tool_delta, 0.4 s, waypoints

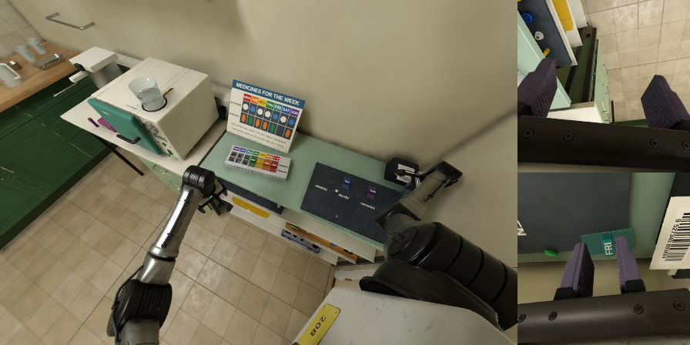R 715 752 333, 0 100 0, 31 0 95, 27. L -180 637 245, 0 100 0, -74 0 -67, 94. Base. Camera 1714, 0 87 50, 100 0 0

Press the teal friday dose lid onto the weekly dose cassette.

R475502522500499501500 L500500500 B501500500
